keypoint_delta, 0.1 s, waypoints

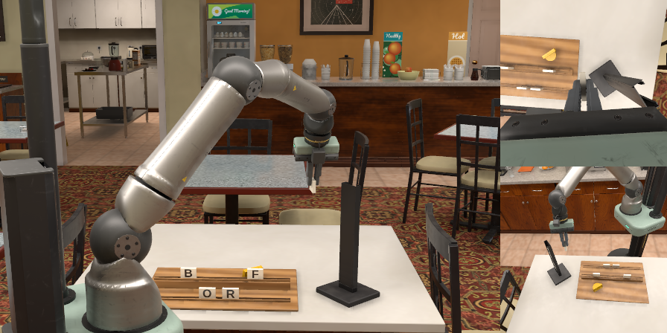R 164 407 1655, -3 94 34, 99 0 10, 8. Base. Camera 729, 0 22 98, 100 1 0

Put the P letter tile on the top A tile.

R534479497494500496477500501 B500500500
